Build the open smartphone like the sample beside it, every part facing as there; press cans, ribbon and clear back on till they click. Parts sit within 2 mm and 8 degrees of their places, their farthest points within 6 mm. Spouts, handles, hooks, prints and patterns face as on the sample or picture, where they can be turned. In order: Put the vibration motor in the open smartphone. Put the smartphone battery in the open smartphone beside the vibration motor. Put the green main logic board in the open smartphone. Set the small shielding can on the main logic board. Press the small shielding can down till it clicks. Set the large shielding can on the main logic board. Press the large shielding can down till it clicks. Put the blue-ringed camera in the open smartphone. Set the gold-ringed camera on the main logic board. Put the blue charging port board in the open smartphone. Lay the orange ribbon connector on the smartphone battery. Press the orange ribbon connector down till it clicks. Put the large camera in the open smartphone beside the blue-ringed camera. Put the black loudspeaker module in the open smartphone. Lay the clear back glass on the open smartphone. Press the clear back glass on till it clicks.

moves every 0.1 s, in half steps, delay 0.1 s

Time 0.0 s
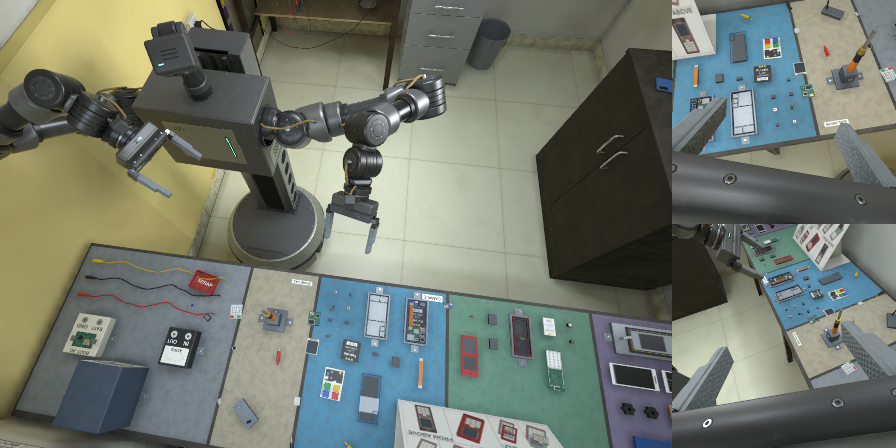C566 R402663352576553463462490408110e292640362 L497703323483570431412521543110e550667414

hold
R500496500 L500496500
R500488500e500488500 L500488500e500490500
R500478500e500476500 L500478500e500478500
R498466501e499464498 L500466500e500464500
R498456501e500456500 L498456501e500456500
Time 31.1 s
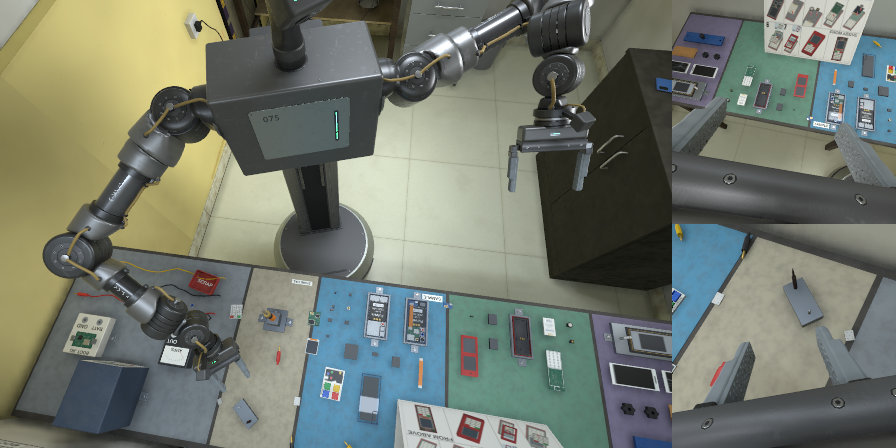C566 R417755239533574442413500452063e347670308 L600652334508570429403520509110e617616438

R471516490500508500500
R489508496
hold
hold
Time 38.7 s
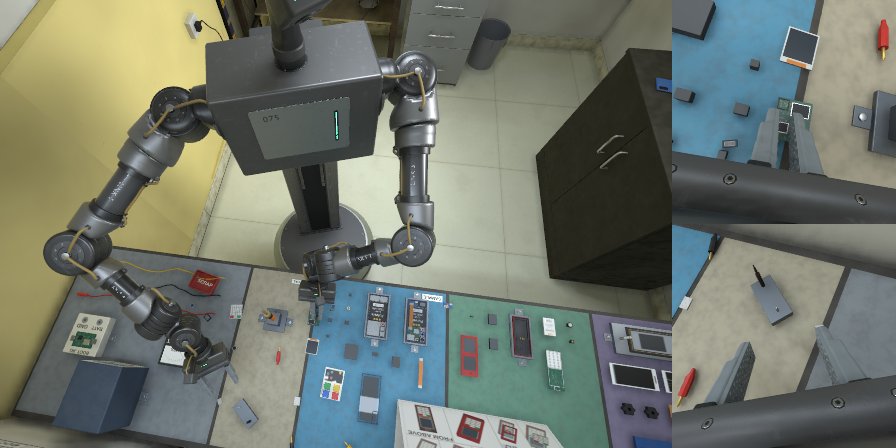C566 R409758236529574440410500457063e346671310 L473773286494579439400500510012e538690319

L557454490
L590468484500502500500
L610482480500502500500
L614490479
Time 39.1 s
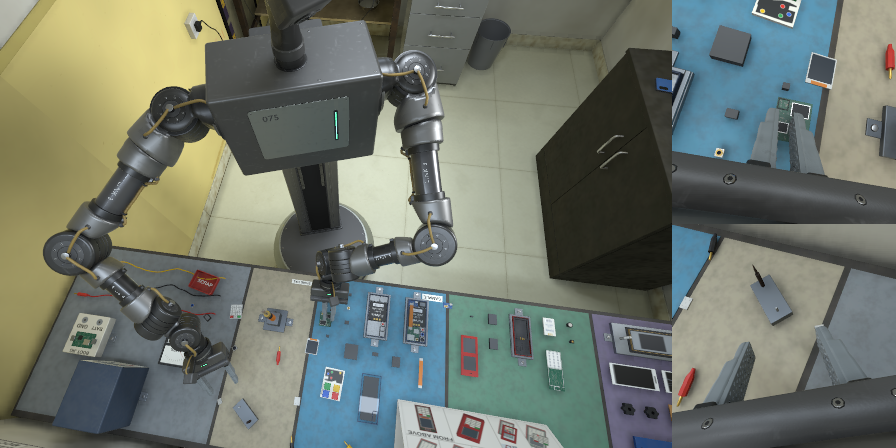C566 R409758236529574439410500457063e346671310 L486765284493579439401500511012e549685318

L613496481500502500500
L611500482500504500500e588444509
L600506483
L588512485e569478524
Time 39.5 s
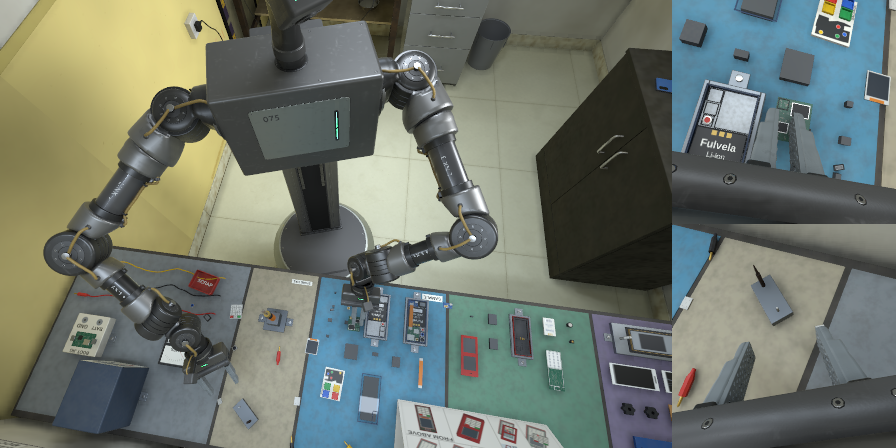C566 R410758236529574440410500457063e346671310 L508764281492579439401500513012e569674319

L566518489500502500500e558504532
L548520493e540512528
L522514496e518510514
L506506499
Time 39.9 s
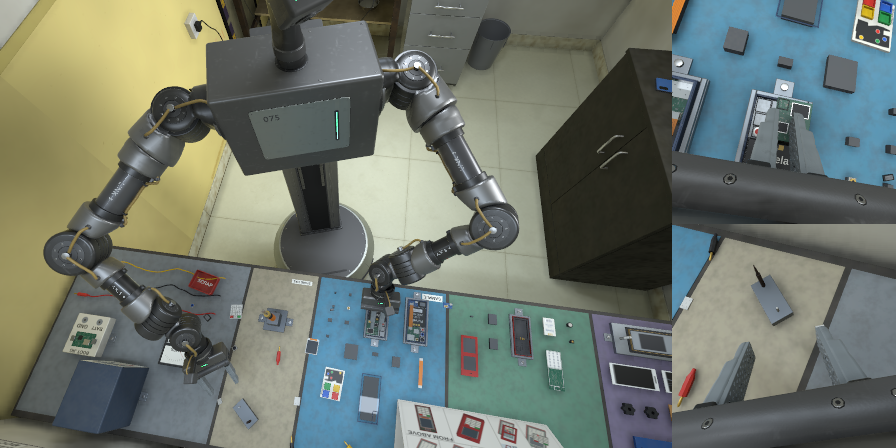C566 R410758236529574439410500457063e346671310 L520768279491579439401500514012e580672324

hold
hold
hold
L501506502
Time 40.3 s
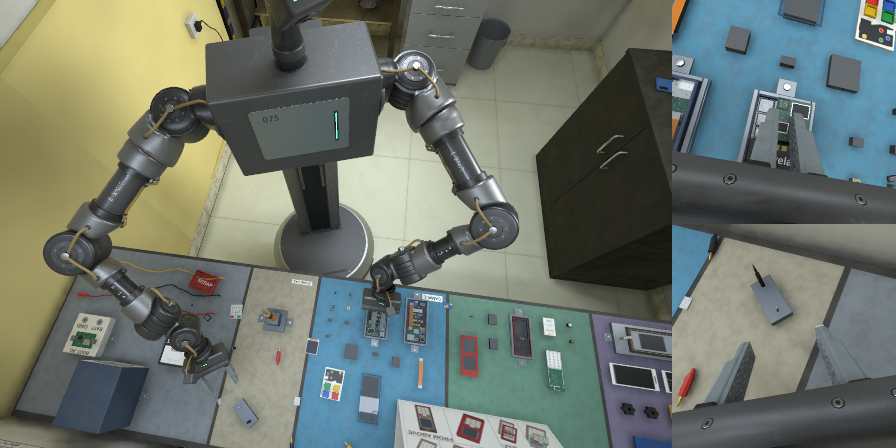C566 R409758236529574440410500457063e346671310 L520768279491579439401500514012e581673325

L501514502
L501518502
L500516500e503518510
Le507520514
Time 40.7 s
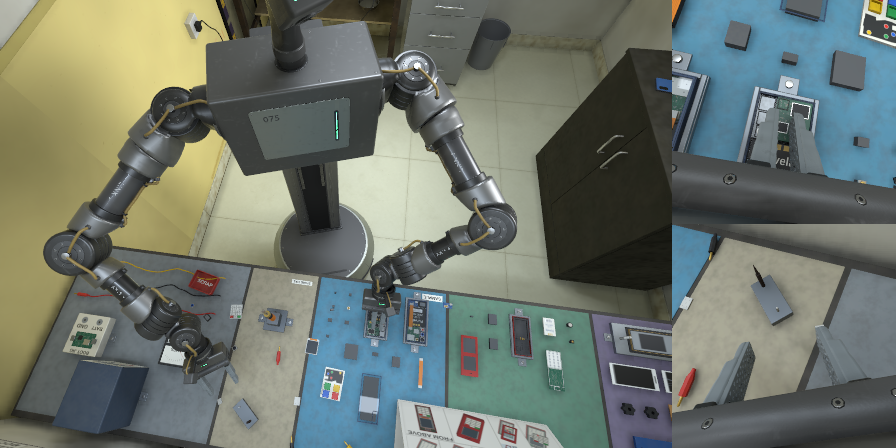C566 R410758236529574440410500457063e346671310 L520770279492578439401500514012e580674325

L501506502500500500510
L502502499500500500505
hold
hold
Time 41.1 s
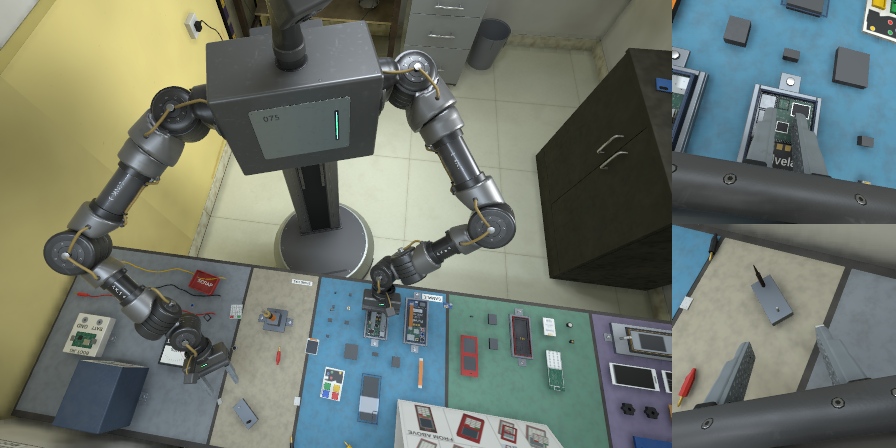C566 R410758236529574439410500457063e346671310 L521772279492579439401500514017e581677327

hold
hold
R500512500500500500460 L501492502
R500526500500500500460 L501484502
R501532502500500500460 L506468499
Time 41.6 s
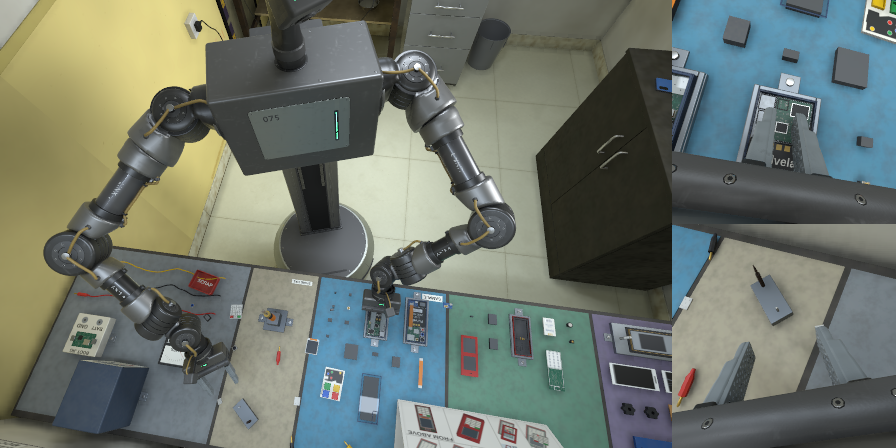C566 R410759236529574439410500457063e346671310 L520771279491579439401500514017e581677327

R500528500500500500465 L516456497
R500516500 L544450490
R500506500 L571454486
L589462482
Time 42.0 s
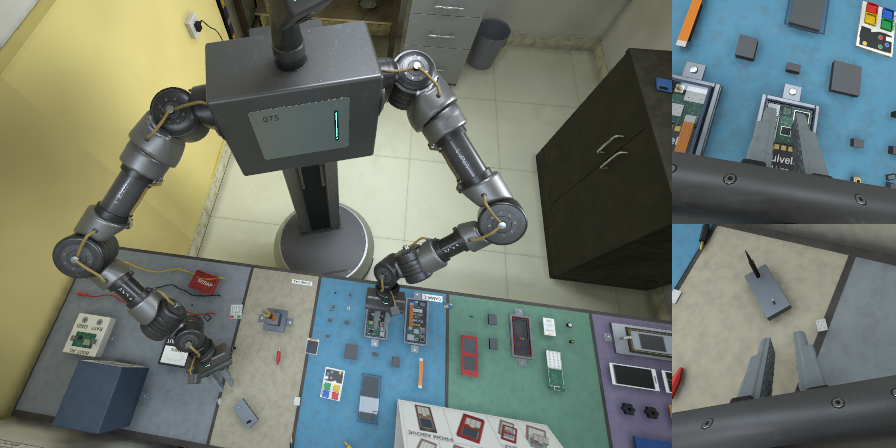C566 R409764236529574440410500457021e348675309 L524764278492579439401500514017e586671328

L595470481
L597474480
L594478479
L592484480
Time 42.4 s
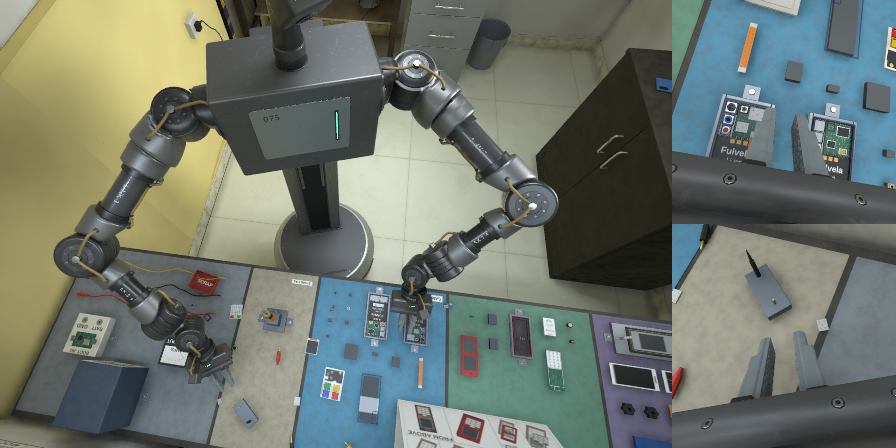C566 R410764236529574440410500457021e349675309 L542757275491579439401500514017e599663335

L583492483
L566506489
L548514493
L529514495
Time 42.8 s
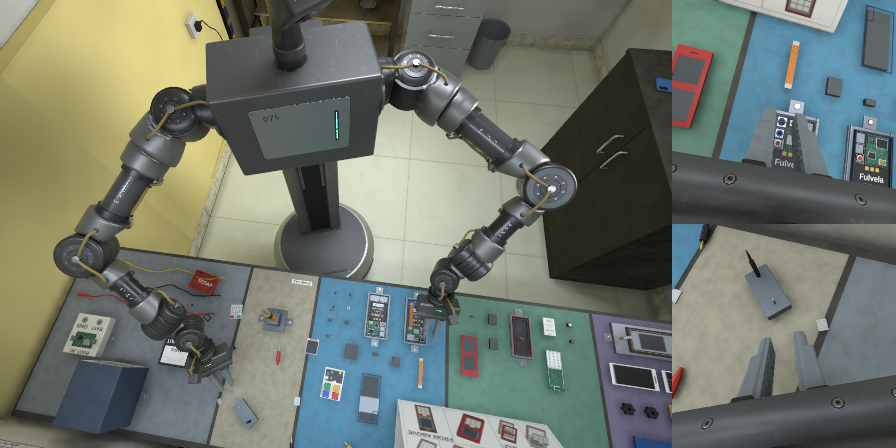C566 R410764236529574440410500457021e348675309 L559755271491579439401500514017e606660342

hold
hold
hold
hold
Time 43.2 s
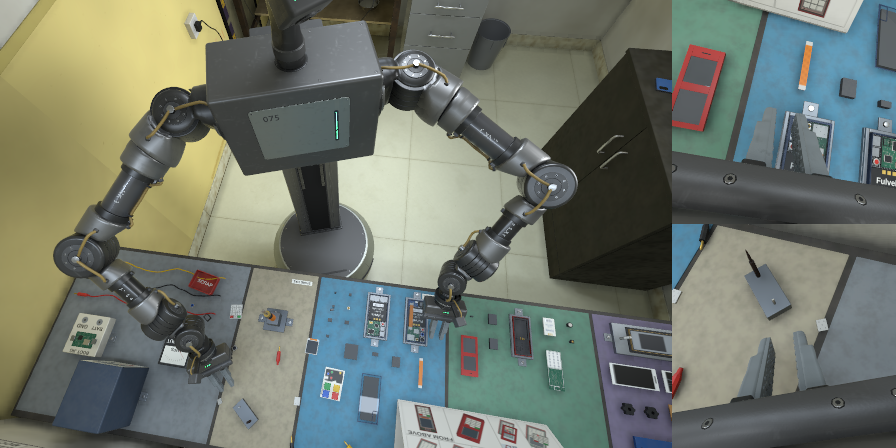C566 R410764236529574440410500457021e348675309 L562757271491579439401500514017e607660344

hold
L497500499
hold
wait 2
R492508488
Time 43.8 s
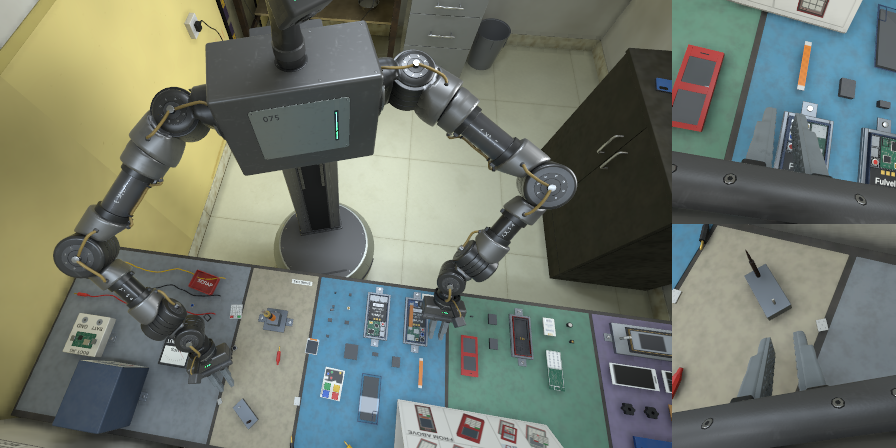C566 R410764236529574440410500457021e349675309 L562757271491579439401500514017e607660343

R483516475
R476522463500502500500
R474524459
R476524463
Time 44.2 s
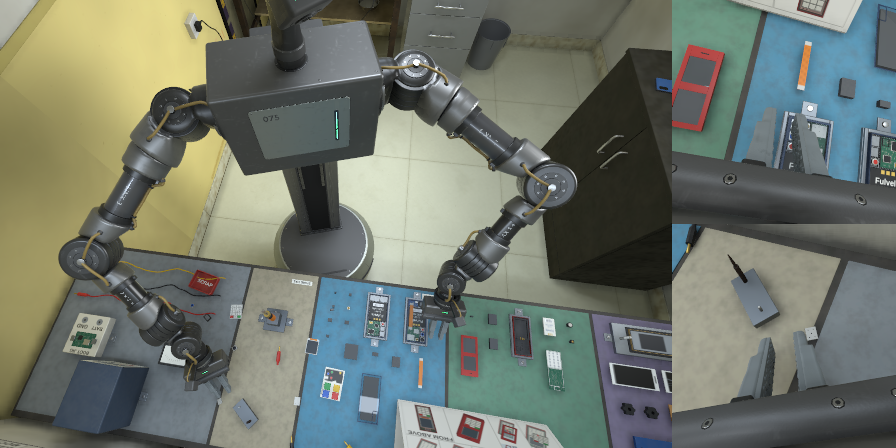C566 R406768231528574440409500458021e351676308 L562757271491579439401500514017e607660343

R482522471500502500500
R485520478
R490518485
R493516490
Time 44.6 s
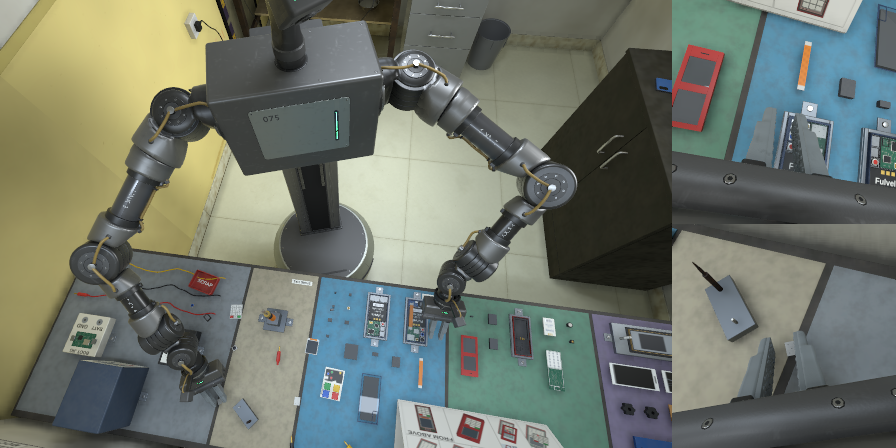C566 R403772225528574439409500459021e355679307 L562757271491579439401500514017e607660343

R496512495
R499506498
R500502500
hold
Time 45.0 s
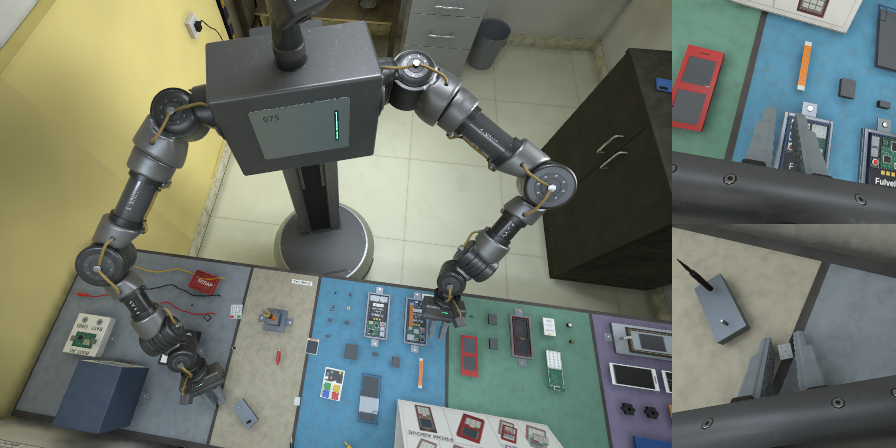C566 R402774224528574439409500459021e357681306 L562757271491579439401500514017e607660343

R500500500498500501497
hold
R500500500500500500500
R500500500500500500497
hold
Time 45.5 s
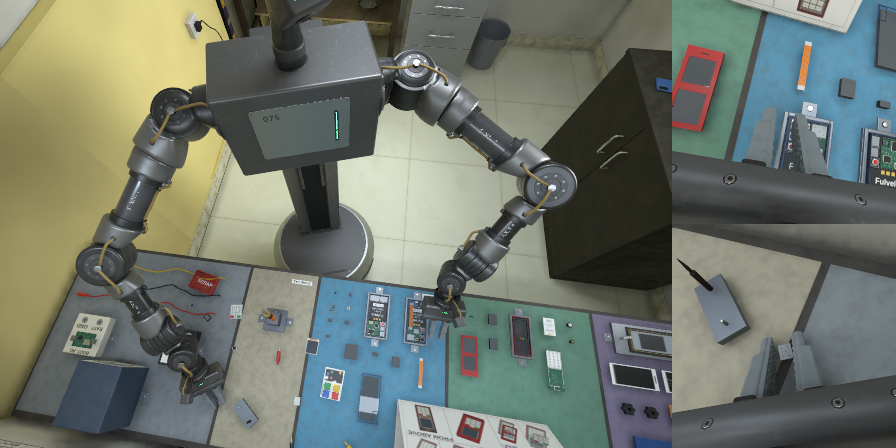C566 R402774224528574439409500459018e357681306 L562757271491579439401500514017e607660343

R500500500500500500497
hold
R499502503500500500497
hold
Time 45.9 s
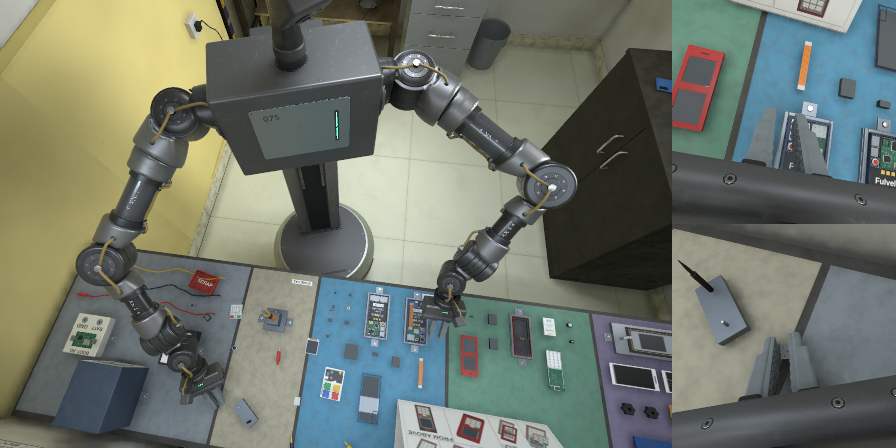C566 R402774224528574439409500459012e357681306 L562757271491579439401500514017e607660343

R497504499500500500497
hold
hold
hold
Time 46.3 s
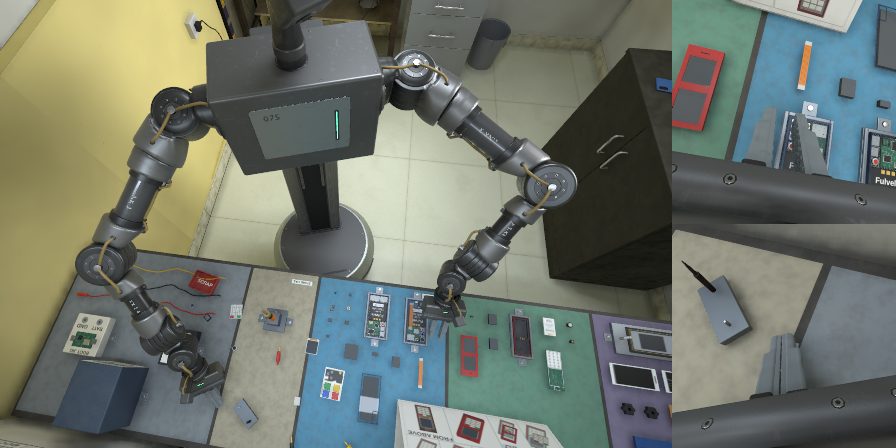C566 R403774224528574439409500458000e357681307 L562757271491579439401500514017e607660343

hold
R493486503503502501521
R487468506
R483460506500500500500
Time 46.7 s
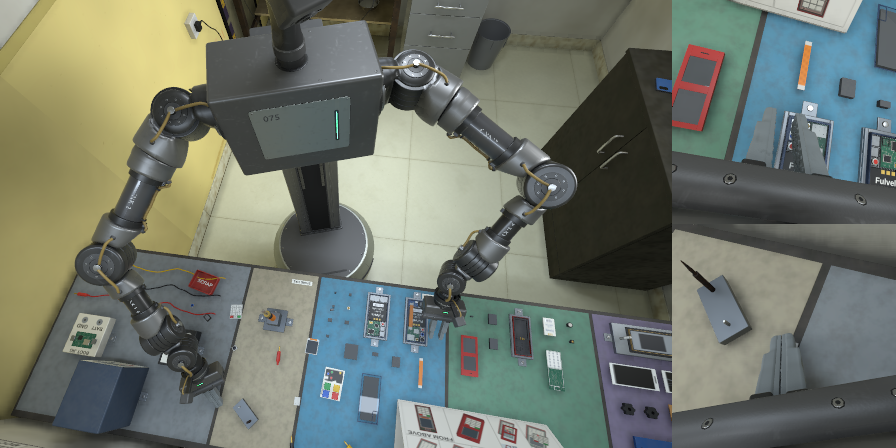C566 R402773225528574439409500459000e356680307 L562757271491579439401500514017e607661343

R482466509
R489480505
hold
R500500500 L500500500
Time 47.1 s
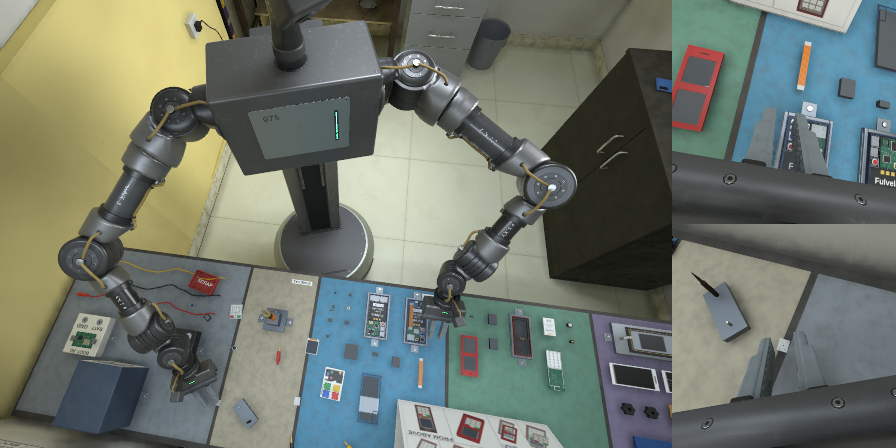C566 R399767226527574439409500459021e351676308 L562757271491579439401500514017e607660343

hold
hold
R500502500500508500500
R501506497500516500500
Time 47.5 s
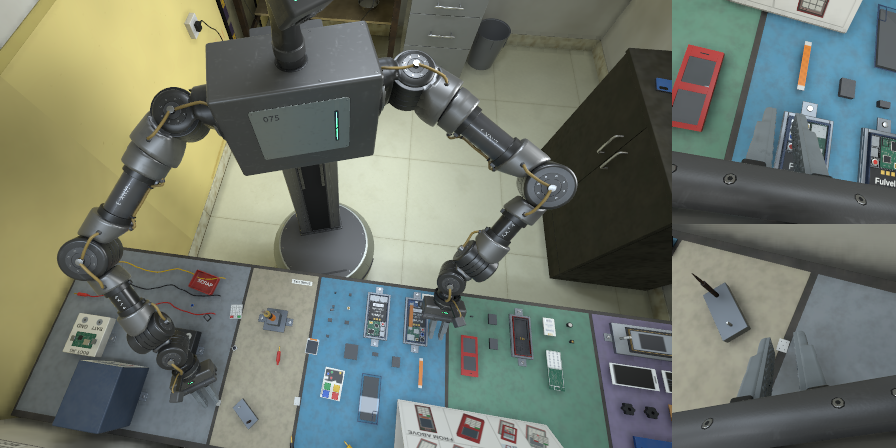C566 R399767226528574439409500459021e350676308 L562757271491579439401500514017e607660343

R505510496500524500500
R505512493500528500500
R505512496500532500500
R502512495498534501500
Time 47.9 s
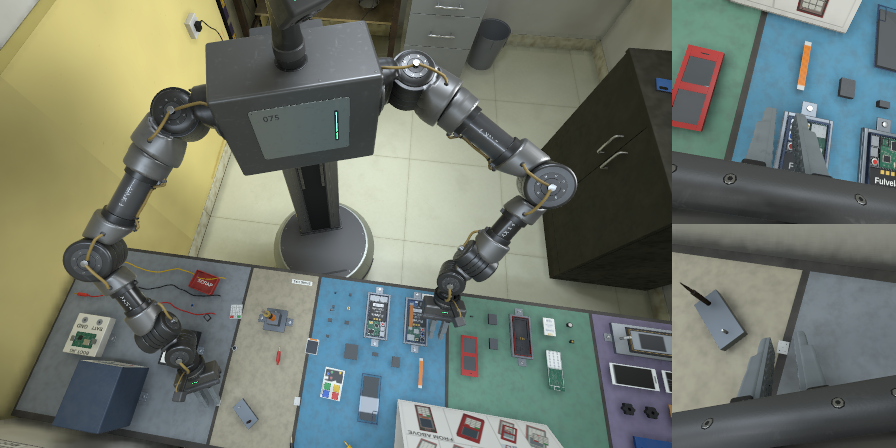C566 R399768225519574436404500472021e353678308 L562757271492579439401500514017e607660343

R505512496500530500500
R503512496500528500500
R502508495500524500500
R501508497500522500500
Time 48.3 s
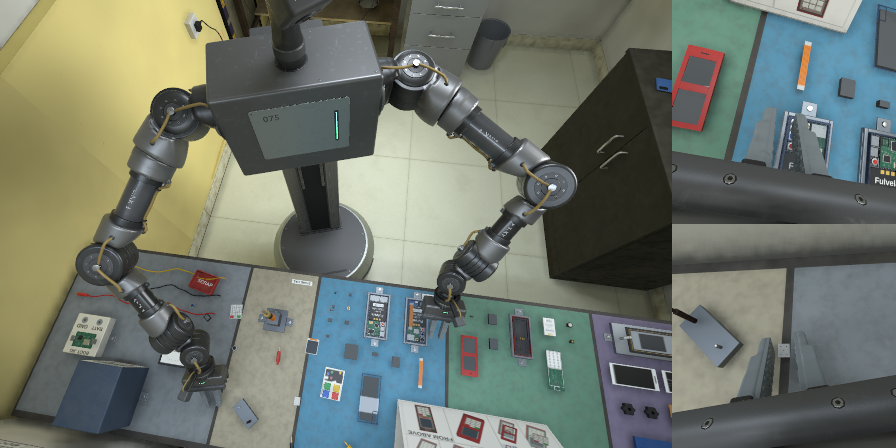C566 R400771224505574433400500493021e357682306 L562757271492579439401500514017e607660343

R501508497500516500500
R502510499501512502500
R502512499
R504512498500502500500
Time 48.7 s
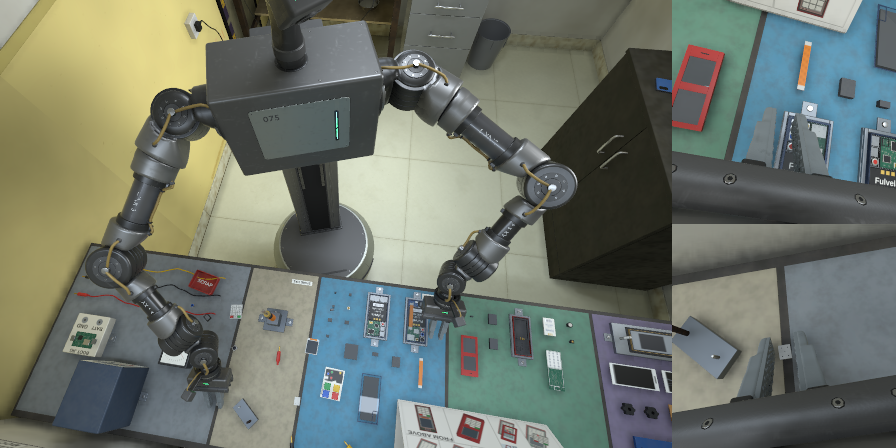C566 R400773223497574433400500505021e361684306 L562757271491579439401500514017e607660343

hold
hold
hold
R500500500500500500497
R500500500500500500496
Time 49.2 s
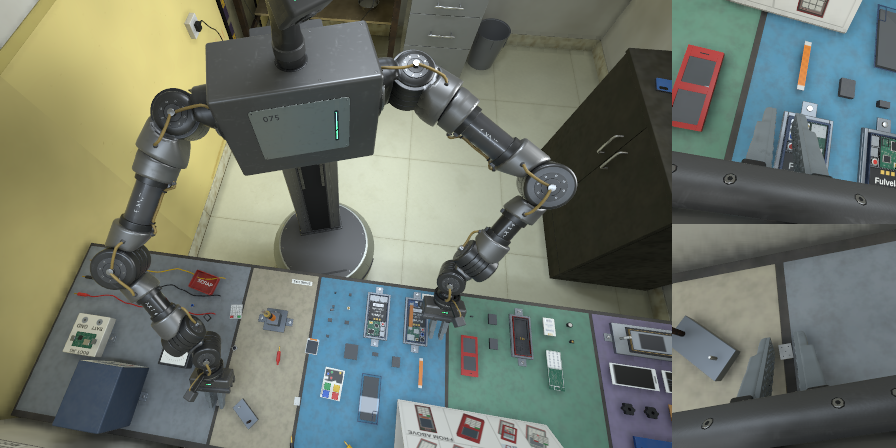C566 R401774223496574433400500506021e363685305 L562757271491579439401500514017e607660343

hold
R500500500500500500497
hold
R500500500500500500497
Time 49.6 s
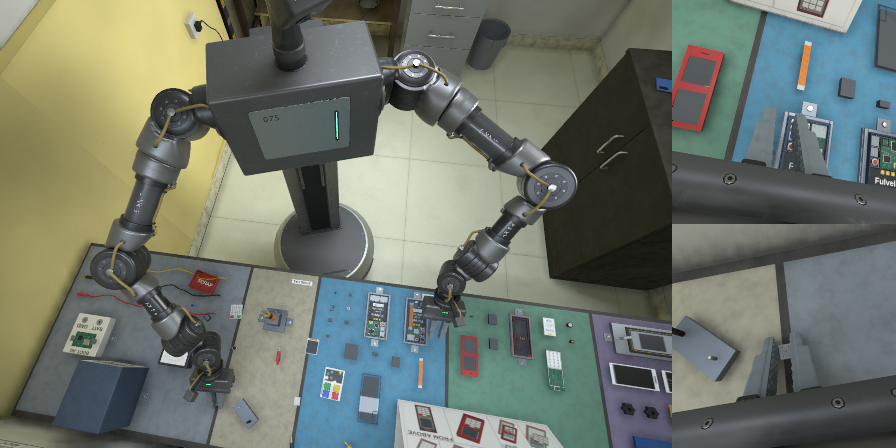C566 R401774223496574433400500506014e363685305 L562757271491579439401500514017e607660343

hold
R500502500500500500497
hold
R500504500500500500497
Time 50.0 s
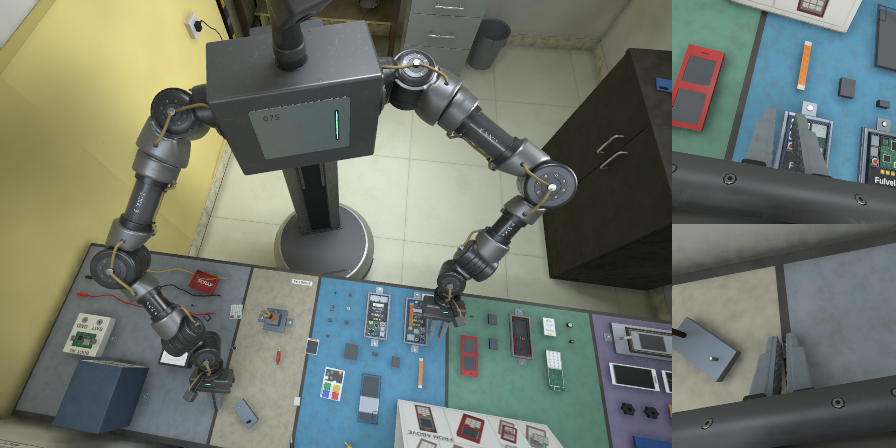C566 R401774223496574433400500506006e362685305 L562757271491579439401500514017e607660343

hold
hold
R500500500
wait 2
R498490501499500503500e497488495
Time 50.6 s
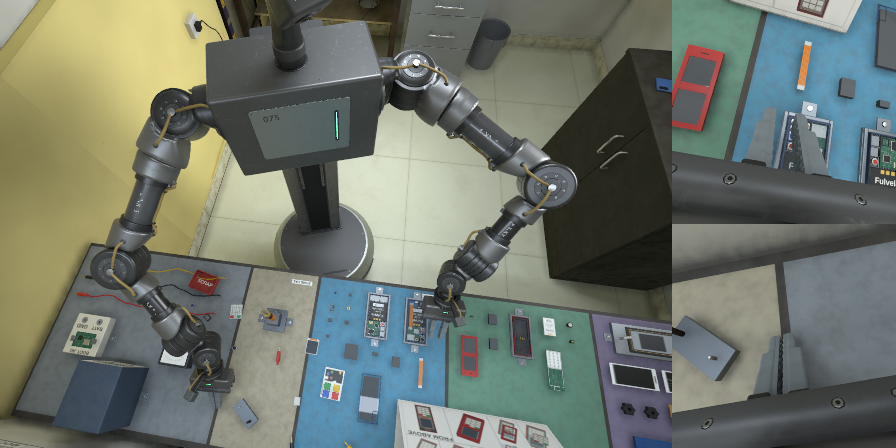C566 R401774223496574433400500506002e363686305 L562757271491579439401500514017e607660343

R496482500501500506500
R489478501500500513500
R483486506501500521500
R477492509503500525500
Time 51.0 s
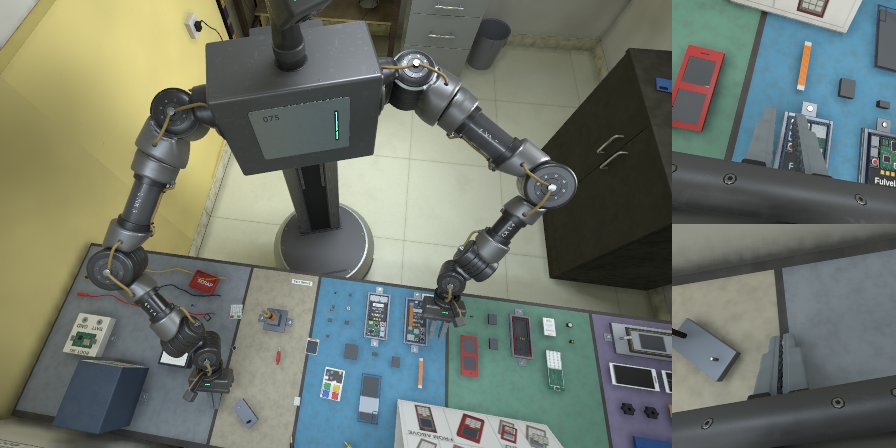C566 R400772223493574433400496506002e362683304 L562757271492579439401500514017e607660343

R477496507503500525500
R477502507502500523500
R481504507501500520500
R487506504501500517500
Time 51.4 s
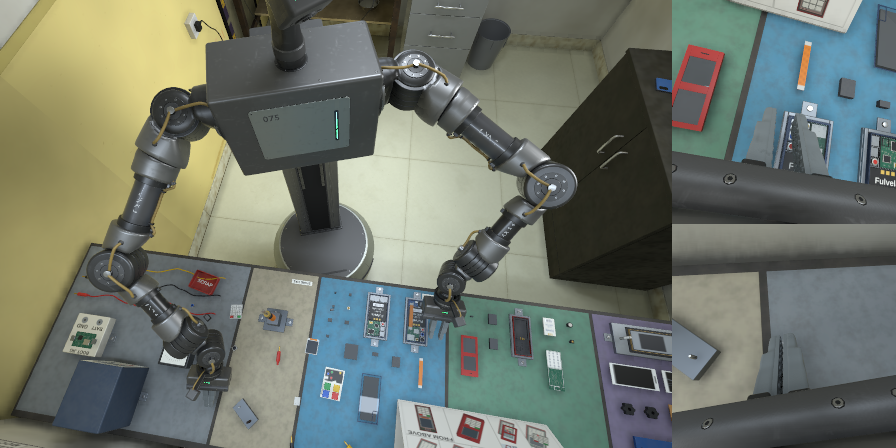C566 R395771225480573434402479506002e364682303 L562757271491579439401500514017e607660343

R492508502502500513500
R496510502500500509500
R498512501500500504507
hold
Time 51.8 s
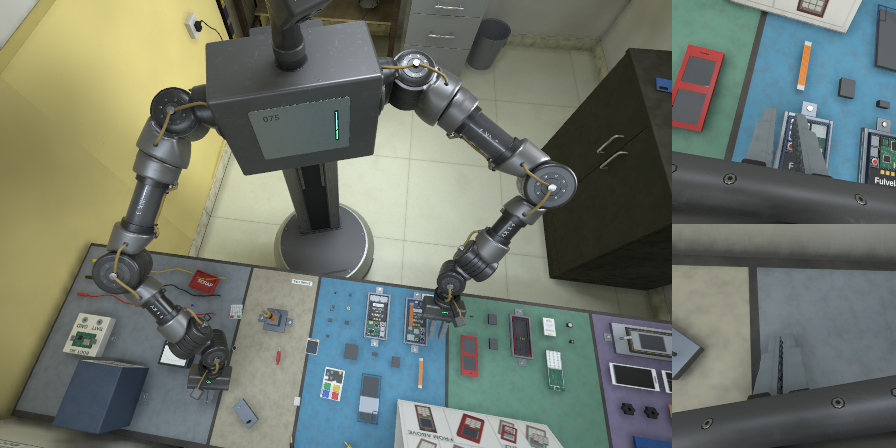C566 R393772225474571435405470506002e366683302 L562757271491579439401500514017e607660343

R500502500
hold
R501498502500500500507
R503492501
